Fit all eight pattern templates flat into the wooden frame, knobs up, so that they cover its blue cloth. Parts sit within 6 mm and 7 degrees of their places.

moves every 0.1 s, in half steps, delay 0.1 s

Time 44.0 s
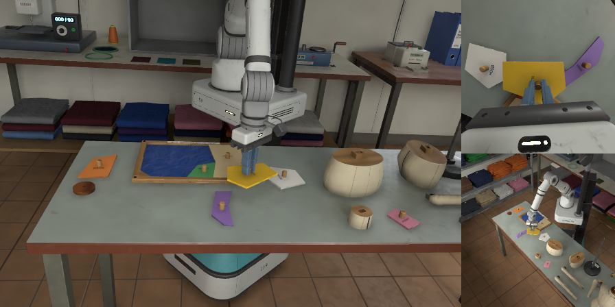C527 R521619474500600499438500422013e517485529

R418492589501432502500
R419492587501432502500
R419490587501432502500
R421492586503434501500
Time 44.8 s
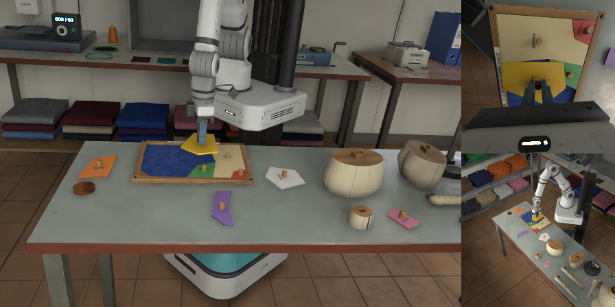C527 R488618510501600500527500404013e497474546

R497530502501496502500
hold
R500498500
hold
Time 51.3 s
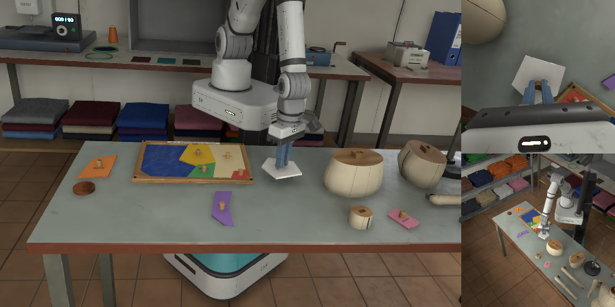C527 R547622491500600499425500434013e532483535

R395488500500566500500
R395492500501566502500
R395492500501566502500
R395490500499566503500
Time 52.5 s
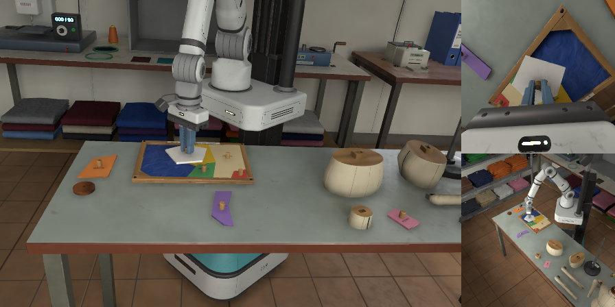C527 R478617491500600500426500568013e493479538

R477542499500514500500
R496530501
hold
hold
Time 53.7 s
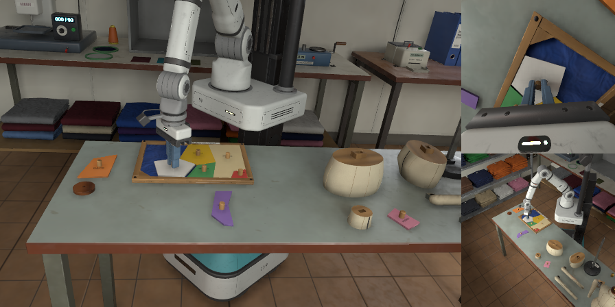C527 R471629490500600500438500578013e487487531

hold
R500502500
hold
hold
R500502500500500500517
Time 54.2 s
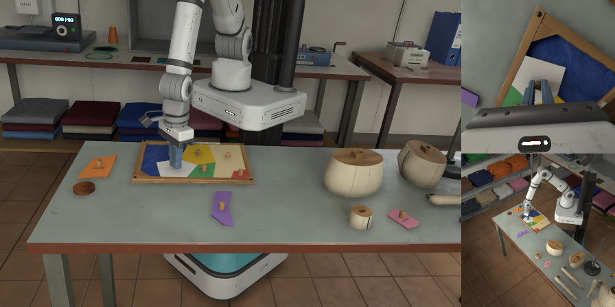C527 R473629490500600500438500578013e487487531

hold
hold
hold
hold
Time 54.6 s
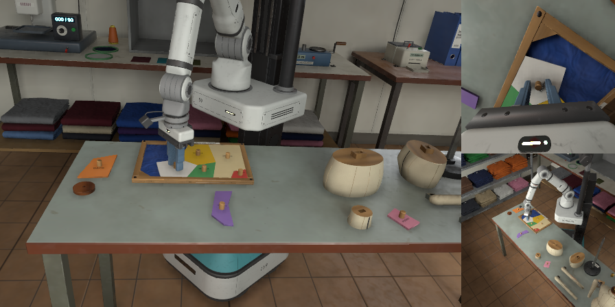C527 R473630490500600500438500578030e487488530

R500498500
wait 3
R496470501500504500500
R483442500500510500500
R443440498498528501500
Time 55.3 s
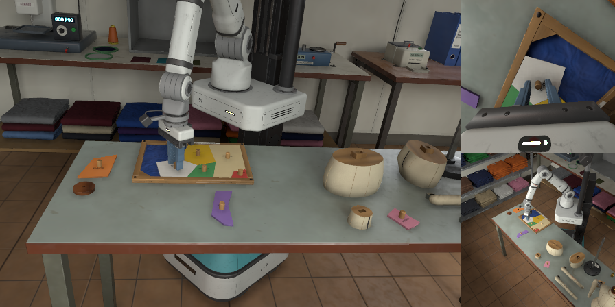C527 R472627490500600500438500579030e488486532

R405458496500546500500
R385472495502556499500
R382474494501560502500
R382474494501560502500
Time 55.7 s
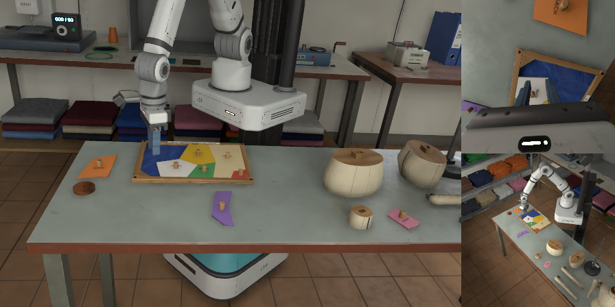C527 R455617490501600500464500593030e481483539

R382478494500558500500
R385488495498556501500
R399500495499550503500
R434522497501532502500
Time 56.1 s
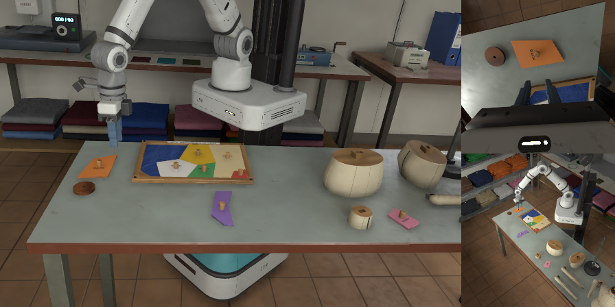C527 R429612489501600500508500600030e469487541

R473540499501514502500
R494532499
hold
hold
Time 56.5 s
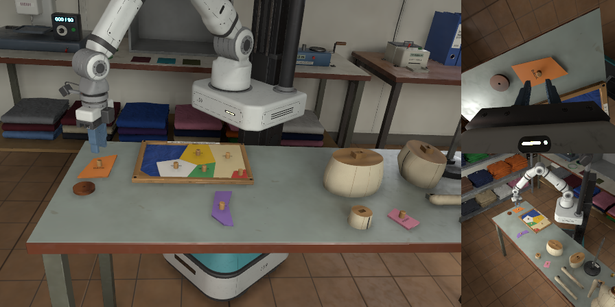C527 R420618488500600501523499597030e463493539

hold
R496518505
R492536510
R492542510
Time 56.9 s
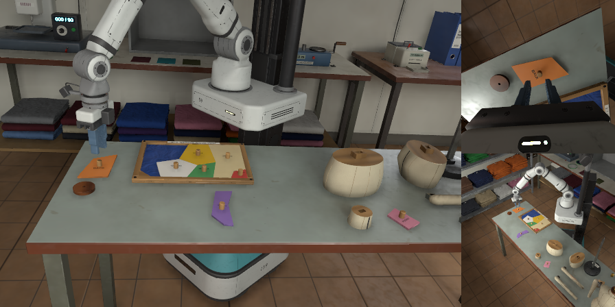C527 R420620489499600500523500597030e462494538

R496538505
R498534501
R500530500
R500518500
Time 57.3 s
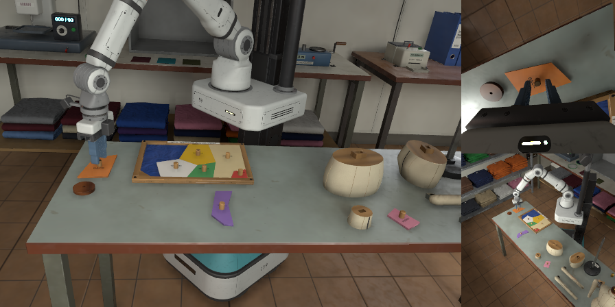C527 R419628490500600500523500597030e459498536

hold
hold
R500498500499500498470
hold
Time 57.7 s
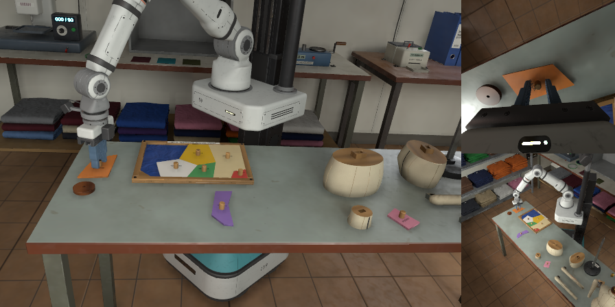C527 R419631490500600500523500597030e458500535

hold
hold
hold
hold
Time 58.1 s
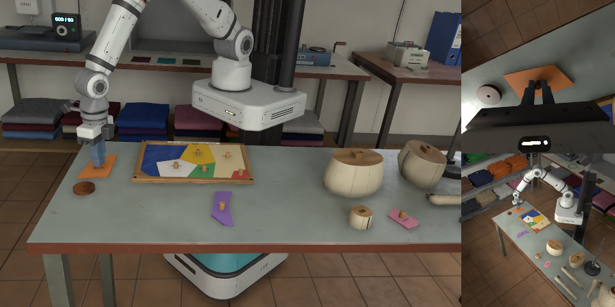C527 R419631490500600500523500597013e458500535

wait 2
R502470503500496500500
R508442504500486500500
R521448512498466501500
R531474517498446501500
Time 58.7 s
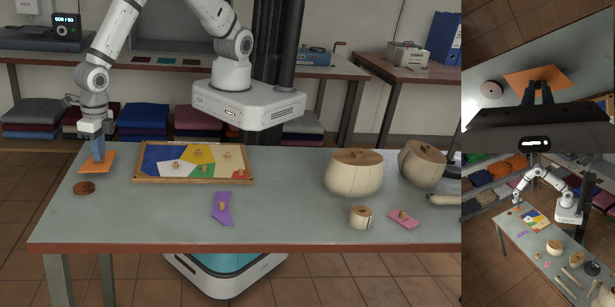C527 R419625490500600500518500598012e460496537

R535488519500434500500
R535490519501432502500
R536494521499434503500
R536494521498434501500
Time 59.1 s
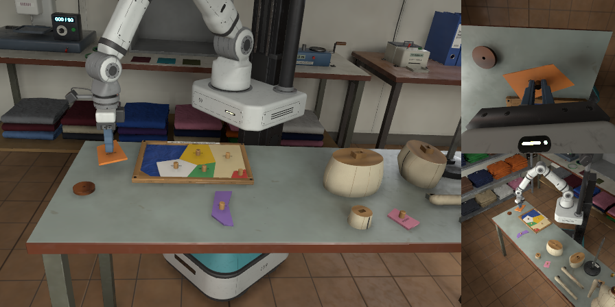C527 R427621494499600499473501596012e465490541

R536494521500434500500
R535492519500434500500
R535492519498434501500
R536494521499434503500
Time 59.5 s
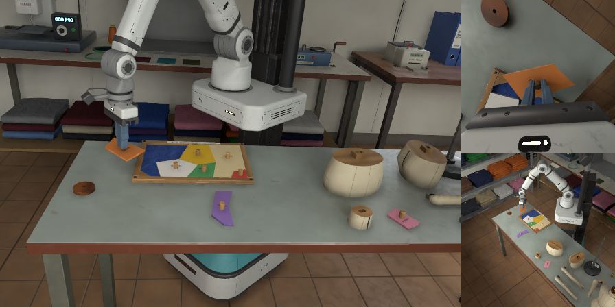C527 R434619499499600498431501572012e469485543

R536494521499434503500
R535494519501434502500
R535492519501434502500
R536492521499432503500
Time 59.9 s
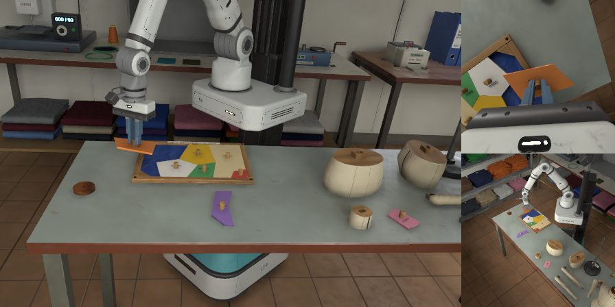C527 R442618503498600497405499530012e474481546

R536494521499432503500
R535494519499434503500
R535494519499434503500
R536492521499434503500
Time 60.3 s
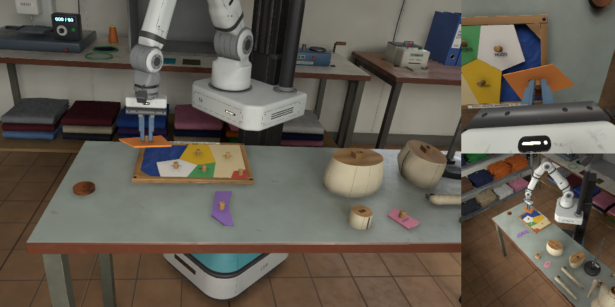C527 R451617507498600495403497475012e479477549

R536492521501434504500
R535494519501434504500
R535494519502434503500
R535494519501434502500
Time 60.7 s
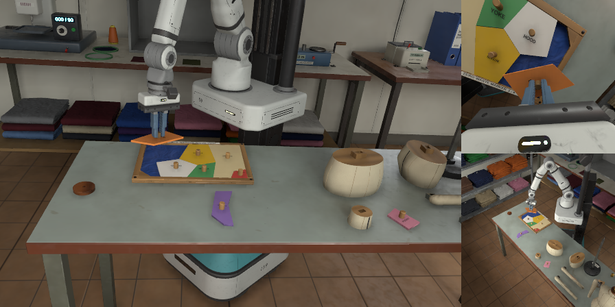C527 R458616511497600494423494436012e483474551

R535504519499436503500
R531516517501442504500
R521534512499462503500
R509544506500482500500
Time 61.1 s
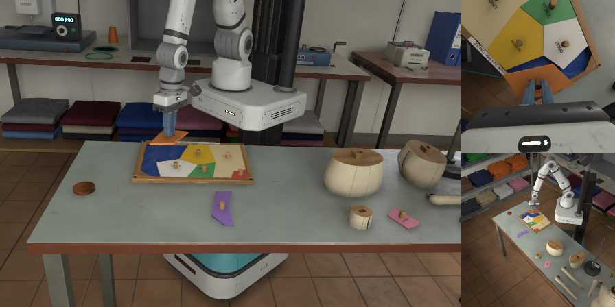C527 R465617515497600494461493408012e486473552

R502530503500494500500
R500510500
hold
hold
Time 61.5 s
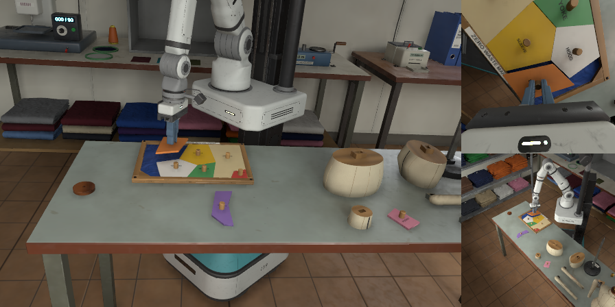C527 R467623516497600493469493405012e483476547

hold
hold
R501510497
R499520496
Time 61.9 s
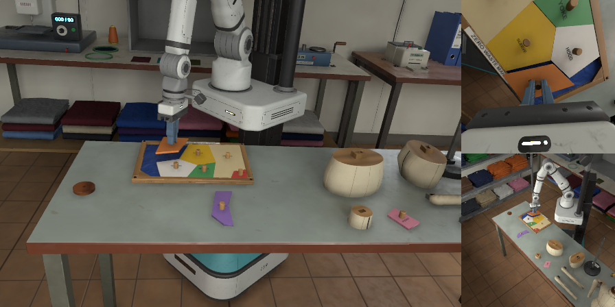C527 R467623516497600493469493405012e483476547

R499522498
R500514500
R501506502
R502504503502500499500
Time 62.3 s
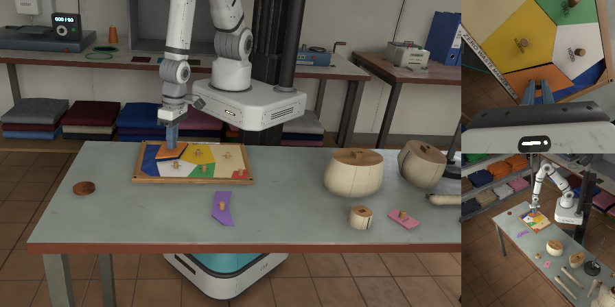C527 R466627515497600493469493405012e482479544

R502504503506500498500
R498506501508500497500
R499506498508500497500
R500506500508500497500
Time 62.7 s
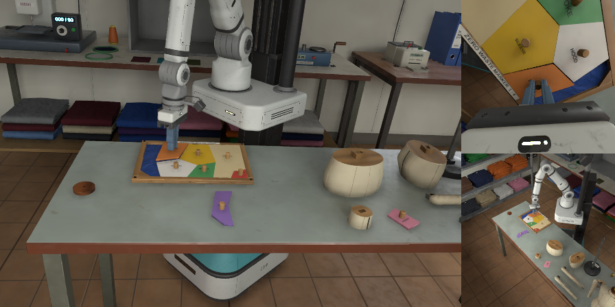C527 R467628516498600497469497405012e481480542

R503504501
R504502499
hold
hold
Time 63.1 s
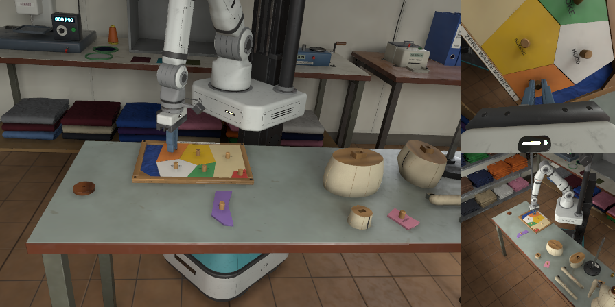C527 R467629516500600500469500405012e481481541

R500500500
hold
R500500500499500498518
hold
R500500500500500500500
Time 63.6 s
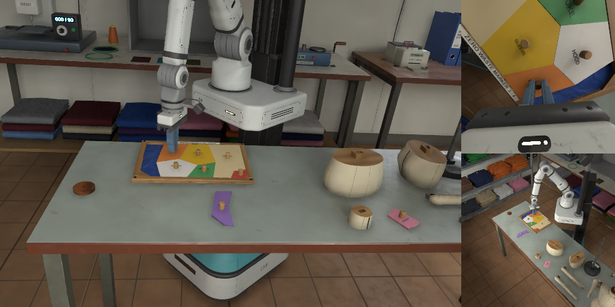C527 R467629516500600500469500405013e481481541

hold
hold
hold
R504468495500502500500
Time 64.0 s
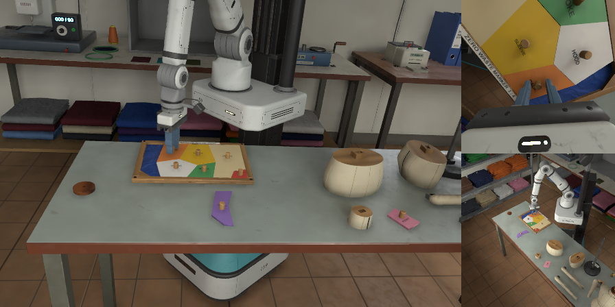C527 R467629516500600500469500405030e481482541

R510442483500510500500
R530446452500530500500
R548466415500548500500
R559480396500558500500
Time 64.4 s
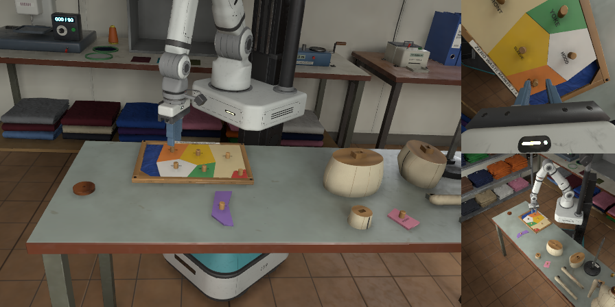C527 R470620511500600499459499409030e487476545

R563482394500562500500
R561484395500562500500
R561484392500562500500
R563484394499562498500
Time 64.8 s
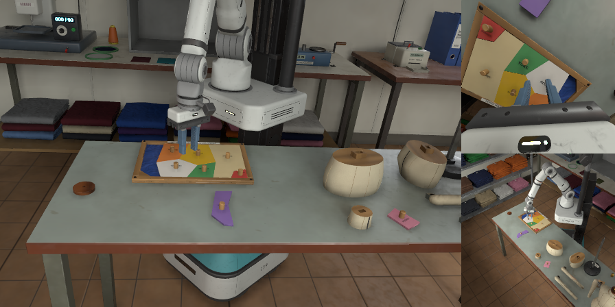C527 R483616488499600500424500435030e496479538

R561484395499562498500
R561484395499560498500
R561486395500560500500
R557494400498558501500
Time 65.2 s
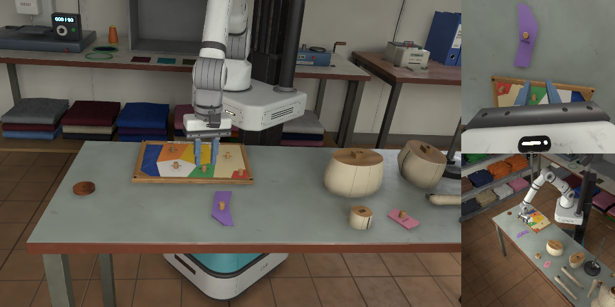C527 R496613465500600500403500476030e504486528

R551506411498552501500
R533528443499534498500
R515544475499516498500
R501532494
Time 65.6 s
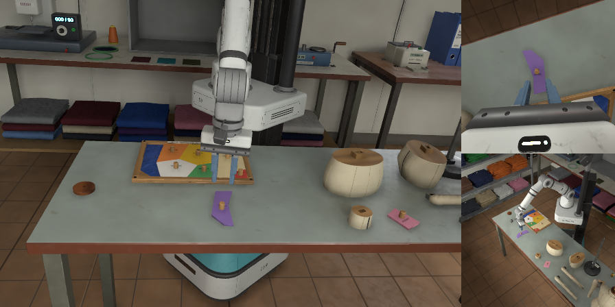C527 R507614447500600501401500511030e509496519

R499510498
hold
hold
R500518500
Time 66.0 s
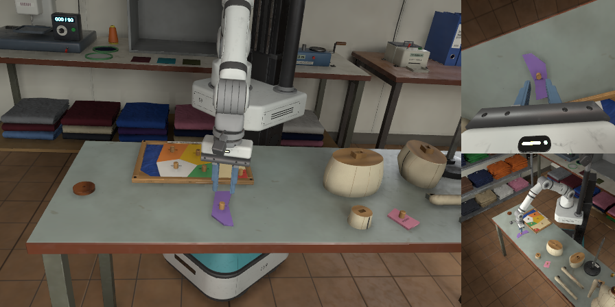C527 R507618446500600500401500514030e509499517

R500536500
R498542501
R498538501
R499534503
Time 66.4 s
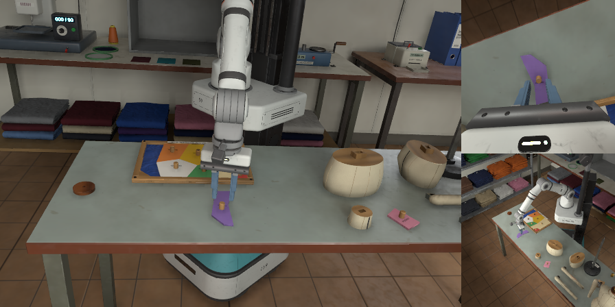C527 R507625446500600500401500513030e509502514

R502530499
R500518500
hold
hold
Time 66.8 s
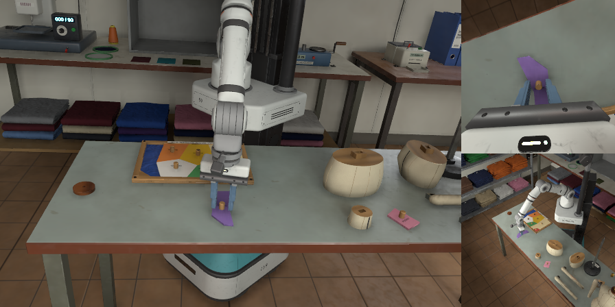C527 R507631446500600500401500513030e509506512

R500498500500500500470
hold
hold
hold
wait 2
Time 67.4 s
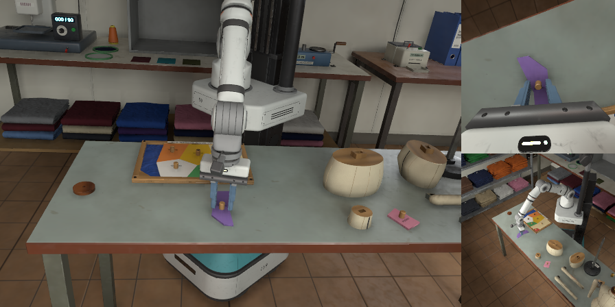C527 R507631446500600500401500513030e509506512

hold
hold
hold
hold
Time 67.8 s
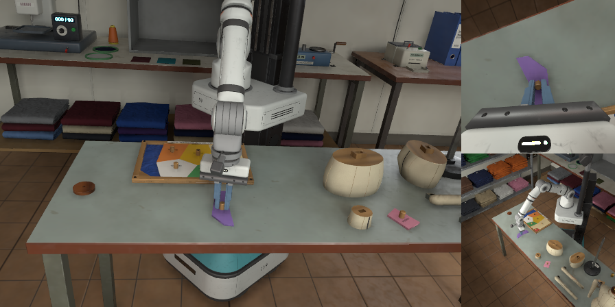C527 R507631446500600500401500513012e509506512

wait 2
R495468506
R483440517501498502500
R452442543501496504500
R421466569503494505500
